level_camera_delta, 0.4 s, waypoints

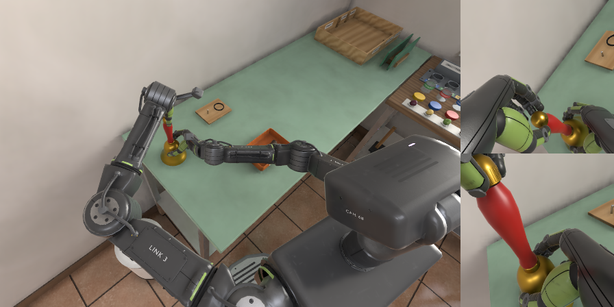R -172 794 582, -80 60 -1, -2 -1 100, 55, tips 15 10 125, 24 78 126, 7 83 125, -10 42 56, -22 42 51. L -168 641 579, -1 100 1, 36 1 -93, 23, tips 17 -29 124, 21 -67 125, 5 -68 125, -13 -62 121, -27 -64 110. Base. Camera 855, 6 82 57, 100 -7 0

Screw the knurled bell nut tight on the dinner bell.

R500501500500500500485t501521498i499491499m500490498r500499500l500500500 L501500504500401499497t499497501i500503501m499505500r500504500l500505500 B500500500
